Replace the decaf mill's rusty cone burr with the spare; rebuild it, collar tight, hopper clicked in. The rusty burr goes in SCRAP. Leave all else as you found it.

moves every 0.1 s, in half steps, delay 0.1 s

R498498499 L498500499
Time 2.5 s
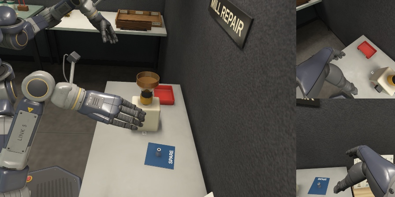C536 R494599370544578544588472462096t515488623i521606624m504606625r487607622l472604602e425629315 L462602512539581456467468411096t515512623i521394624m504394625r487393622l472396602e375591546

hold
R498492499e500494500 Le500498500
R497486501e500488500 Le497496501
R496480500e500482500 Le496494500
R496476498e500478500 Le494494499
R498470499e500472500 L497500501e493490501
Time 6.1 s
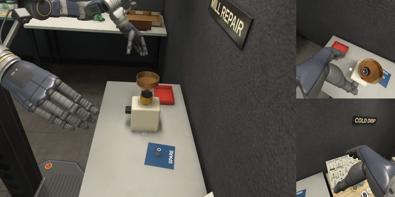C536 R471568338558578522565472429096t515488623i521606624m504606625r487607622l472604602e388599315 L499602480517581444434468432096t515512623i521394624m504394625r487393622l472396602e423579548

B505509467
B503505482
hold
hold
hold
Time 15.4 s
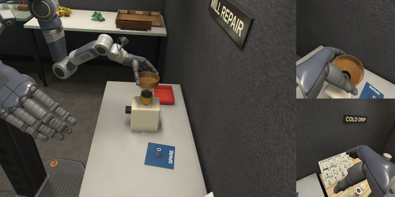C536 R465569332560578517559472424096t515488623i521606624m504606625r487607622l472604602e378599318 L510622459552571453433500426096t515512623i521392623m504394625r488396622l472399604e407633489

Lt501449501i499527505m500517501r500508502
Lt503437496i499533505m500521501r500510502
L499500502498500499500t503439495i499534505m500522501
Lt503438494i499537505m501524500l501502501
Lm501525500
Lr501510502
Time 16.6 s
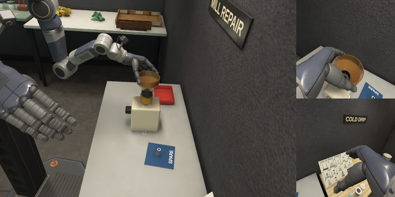C536 R465569332560578517559472424096t515488623i521606624m504606625r487607622l472604602e378599317 L510620459553570452433500426096t515507624i521392623m504394625r487397622l473402605e408633489

L496464504
L495464506500498500500t501439495
L494478530500494500500
L490496560500490500500
L485516580500486500500
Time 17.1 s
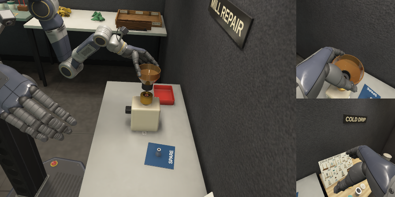C536 R465569332560578517559472424096t515488623i521606624m504606625r487607622l472604602e378599318 L510612463554571454435500424096t516507624i521392623m504394625r487397622l473402605e412632490

L483530590500484500500
L484550586500484500500
L486564573501484498500
L488578561500484500500t500439495r502510501
L490586551500484500500
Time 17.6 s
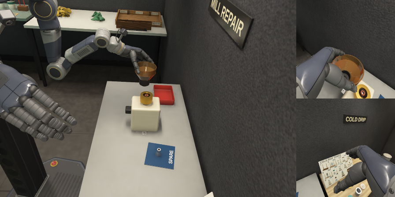C536 R464568332560578517559472424096t515488623i521606624m504606625r487607622l472604602e378599318 L506623483559570461445500416096t516507624i521392623m504394625r487397622l473402605e398634487

L490588547500484500500
L491588545500484500500
L491590545500484500500
L489590544500486500500
L489584539500486500500
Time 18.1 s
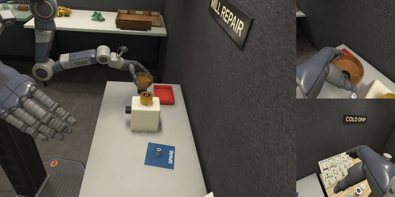C536 R465569332560578517559472424096t515488623i521606624m504606625r487607622l472604602e378599317 L504647496564571470458500409096t515507624i521393623m504394625r487397622l473402605e384632481

L491576536500488500500
L495560524500492500500
L496542512
L497522505t500440495r502511502
hold
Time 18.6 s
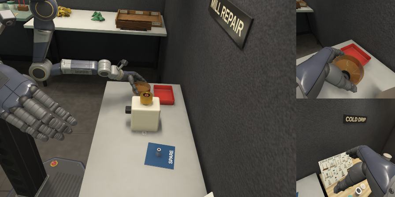C536 R465569332560578517559472424096t515488623i521606624m504606625r487607622l472604602e378599317 L503666503567571476466500406096t515507624i521393623m504394625r487397622l473402605e382632479

L499500502
hold
hold
L499502502
L499506502
L497510501
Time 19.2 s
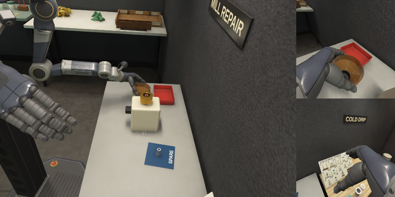C536 R465569332560578517559472424096t515488623i521606624m504606625r487607622l472604602e378599317 L503668504566571476466500406096t514507624i521393623m504394625r487397622l473402605e382632479

L497510501
L497510501
L499512502
L499498502
hold
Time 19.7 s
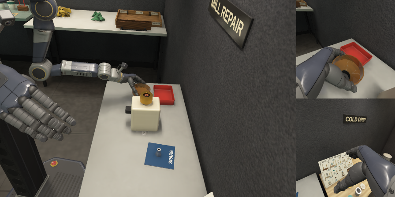C536 R464568332560578517559472424096t515488623i521606624m504606625r487607622l472604602e378599318 L503669503567570476466500406096t515507624i521393624m504395625r488397622l473402605e382632479

hold
L499500502
Lt501441496i499538505m500526500r501511502
hold
Lt500461502i499525505m500517501r501507501
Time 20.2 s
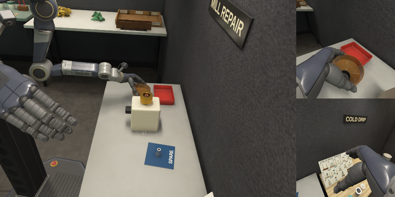C536 R465569332560578517559472424096t515488623i521606624m504606625r487607622l472604602e378599317 L503669503566571476466500406096t515507624i521393624m504395625r487397622l473402605e382632479

Lt500491502i500505502m500504501r500501500
L499498502t500501500i500499499m500499500r500499500l500499500
Lt500501500i500497499m500497499r500497500l500498499
Lt500501500i500496498m500496498r501496499l500497499
Lt500502499i500494496m500494497r500494498l500494496
Lt500512494i500485490m500489493r500490494l500489493
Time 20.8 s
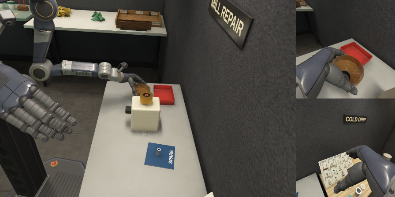C536 R465569332560578517559472424096t515488623i521606624m504606625r487607622l472604602e378599317 L503669503566571476466500406096t514512623i521390622m504391624r488393621l473400604e382632479

Lt503516490i500484487m500492494r500490494l500490493
Lt499510494i500490493r500492495l499490493
Lt497503498i500503500
L495494502t499498500
L488474505i500505503
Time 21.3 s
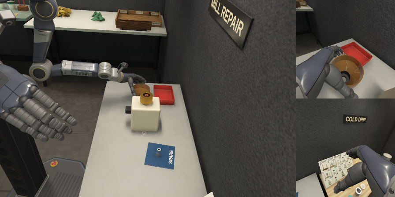C536 R465569332560578517559472424096t515488623i521606624m504606625r487607622l472604602e378599317 L503668504566571476466500406096t513525616i521379615m503382618r487381614l472385594e382632479

L481454506t502499500
L478436505504504502500
L480430495507512504500
L494444481513522506500
L506460470515528510500
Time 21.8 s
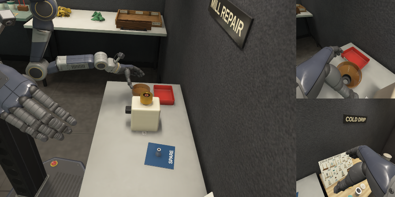C536 R464569332560578517559472424096t515488623i521606624m504606625r487607622l472604602e378599317 L498654503564573475461503408096t515524616i521382617m503382618r487381614l471385594e379631478

L512466466517530511500
L512466466517530511500
L511466465517530511500
L509464464517532511500
L511466463517532511500
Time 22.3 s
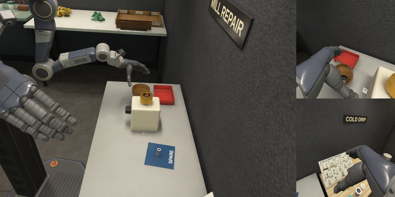C536 R465569332560578517559472424096t515488623i521606624m504606625r487607622l472604602e378599317 L501645493548583472436511424096t515524616i521382617m503382618r487381614l471385594e385632481

L511466463517530511500
L511470463517530511500
L511472463519530512500
L511474461516530512500
L511478459516532512500
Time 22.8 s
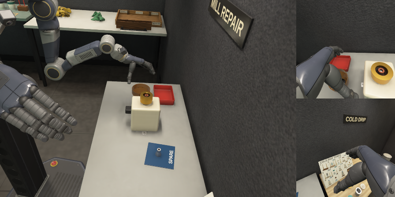C536 R465569332560578517559472424096t515488623i521606624m504606625r487607622l472604602e378599317 L505637481528593476414513451096t515524616i521382617m503382618r487381614l471385594e400634487

L512484457517532511500
L513488455517530511500
L514490453517530511500
L514494453517530511500
L512496453517530511500
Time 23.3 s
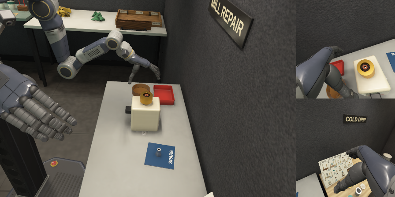C536 R465569332560578517559472424096t515488623i521606624m504606625r487607622l472604602e378599318 L508634470513598485403510477096t515524616i521382617m503382618r487381614l471385594e413632489

L511498454517530511500
L511500456515528510500
L509502464513524509500
L503506479511518505500
L502508492505522503500
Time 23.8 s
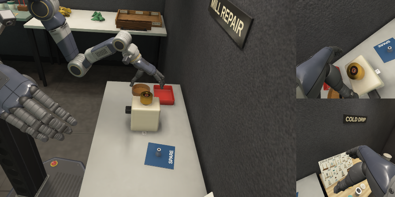C536 R465569332560578517559472424096t515488623i521606624m504606625r487607622l472604602e378599318 L511634459501600498400501503096t515524616i521382617m503382618r487381614l471385594e426628489

L498506499502542501500
L498500504500566500500
L498500504500588500500
L501498503498590499500
L501498503498554499500
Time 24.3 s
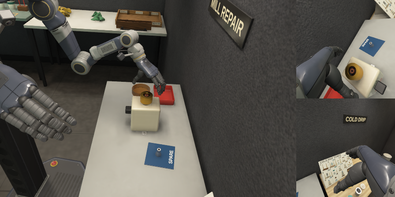C536 R464568332560578517559472424096t515488623i521606624m504606625r487607622l472604602e378599318 L511636458500600500418499557096t515524616i521382617m503382618r487381614l471385594e429627493

hold
L495498502500502500500
L495498502
hold
hold
